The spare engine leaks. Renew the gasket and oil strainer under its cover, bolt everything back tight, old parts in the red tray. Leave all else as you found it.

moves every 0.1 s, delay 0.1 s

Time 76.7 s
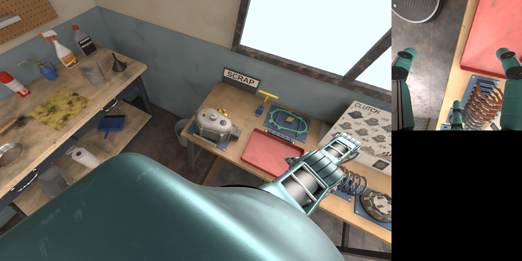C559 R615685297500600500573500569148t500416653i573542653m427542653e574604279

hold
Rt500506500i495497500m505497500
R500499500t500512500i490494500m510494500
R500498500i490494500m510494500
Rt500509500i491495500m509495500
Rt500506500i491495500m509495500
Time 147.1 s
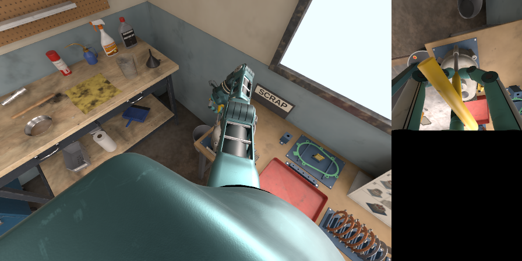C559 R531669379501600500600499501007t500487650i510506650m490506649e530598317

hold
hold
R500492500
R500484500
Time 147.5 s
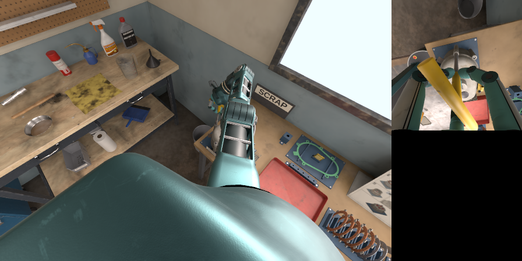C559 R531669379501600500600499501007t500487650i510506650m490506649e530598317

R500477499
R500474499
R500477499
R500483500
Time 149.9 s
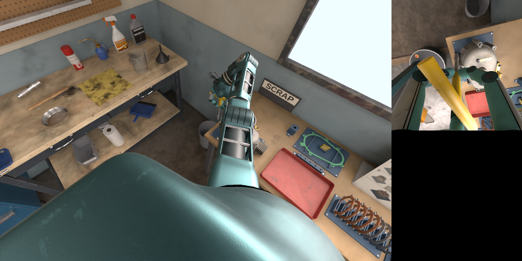C559 R531656380501600501600499501007t500487650i510506650m490506649e532602318

hold
hold
hold
hold
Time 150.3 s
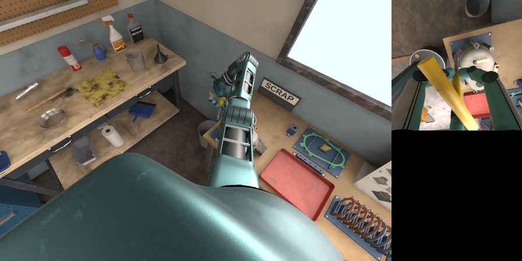C559 R530657379500600500600500501007t500487650i510506650m490506649e529601316

hold
hold
hold
R500498496500505500500
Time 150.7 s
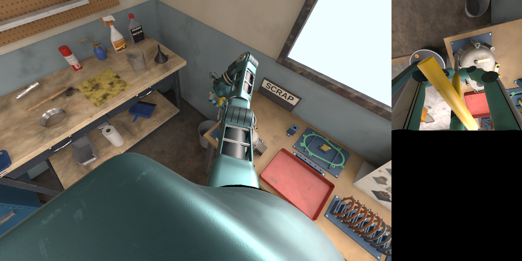C559 R530657379501600500600499501007t500487650i510506650m490506649e529601316

R502497493500510500500
R505499491500516500500
R508500491500521500500
R510501489500526500500
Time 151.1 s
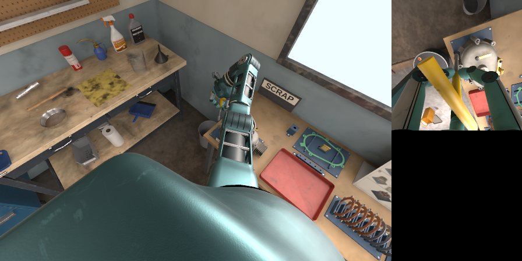C559 R532656378501600500599499488007t500487650i510506650m490506649e530607313

R510500488500529500500
R509500487500529500500
R509499487500529500500
R509499487500530500500
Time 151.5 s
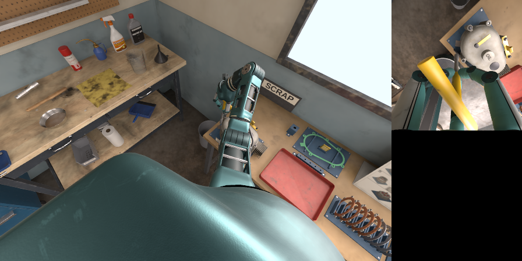C559 R535657373500600499587499450007t500487650i510506650m490506649e530618304

R509500488500530500500
R510500488500529500500
R510500488500529499500
R509499488500527499500
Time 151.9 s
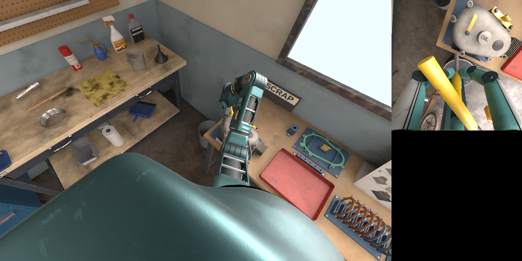C559 R539657368500600500558500419007t500487650i510506650m490506649e529626297

R507500490500523500500
R505501492500517500500i469480471m531481472
R504503494500511500500i469480471m531481472
R502502497500506500500i469480471m531481472
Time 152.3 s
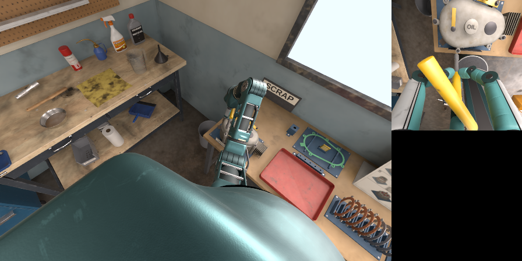C559 R543657364500600500528500404007t500487650i510506650m490506649e527631293

Ri469480471m531481472
Ri469480471m531481472
Ri469480471m531481472
R500500500i469480471m531481472
R500506500500499500500i469480471m531481472
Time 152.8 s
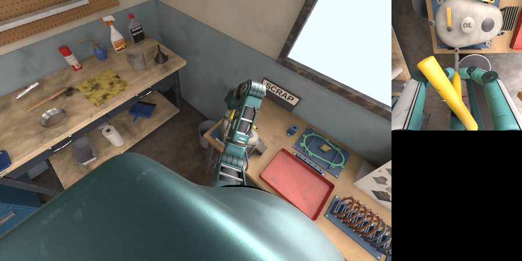C559 R543658363500600500523500403007t500487650i510506650m490506649e527632291

R500512499500497499500i469480471m531481472
R500517498500496499500i469480471m531481472
R500519499501496500500i469480471m531481472
R500516500i469480471m531481472
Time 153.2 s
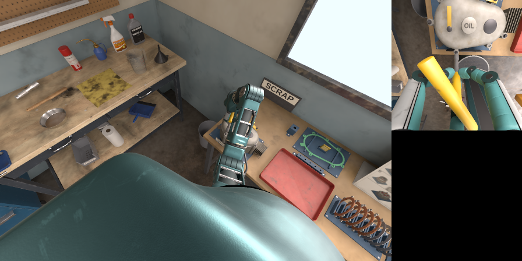C559 R543663362501600500527500404007t500487650i510506650m490506649e526633290

R500513499500498500500i469480471m531481472
R500508500i469480471m531481472
R500505500i469480471m531481472
R500502500i469480471m531481472
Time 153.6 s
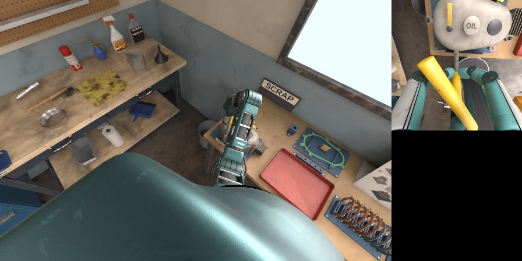C559 R543668363501600500529500404007t500487650i510506650m490506649e526634288

R500502499i469480471m531481472
R500502500501504500500i469480471m531481472
R500501500501506500500i469480471m531481472
R500501500500498500500t500528480i469480471m531481472
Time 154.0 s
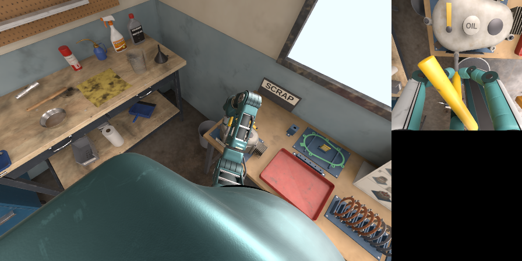C559 R543670363500600501526501403007t500487650i510506650m490506649e526635287

R500501499500489500500i469480471m531481472
R500502500500493500500i469480471m531481472
R500501500500502500500i469480471m531481472
R499501500500505500500i469480471m531481472
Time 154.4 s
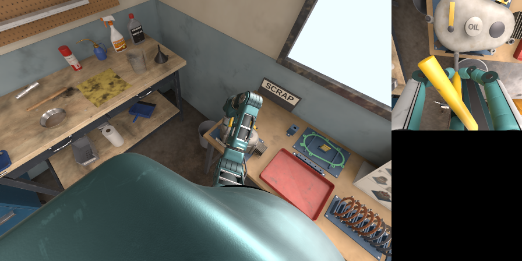C559 R543670363500600501533500405007t500487650i510506649m490506649e526635287

Ri469480471m531481472
Ri469480471m531481472
Ri469480471m531481472
R501501500t500522486i475484480m525485480
Rt500508496i491494495m509494495
Rt500499500i500500501m500500501
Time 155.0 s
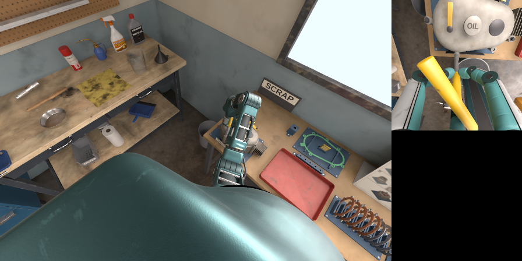C559 R543670363501600501529501404007t500487650i510506650m490506649e526635287

Rt500499500i501501500m499501500
R500501500t500499500i501501500m499501500
Rt500499499i502501499m499501499
Rt500494500i506503500m494503500
Rt500488501i511506501m489506501
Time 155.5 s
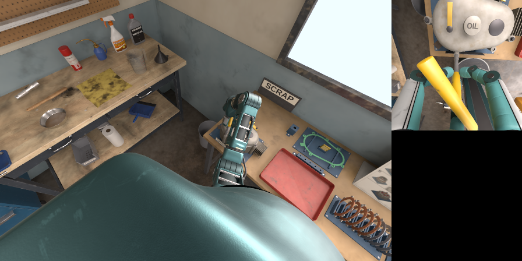C559 R543670363501600501529500404013t500484650i512507650m488507650e526635287

Rt500489502i510506502m489506502
Rt500494502m493504502
R499498500
R497490501499500500500
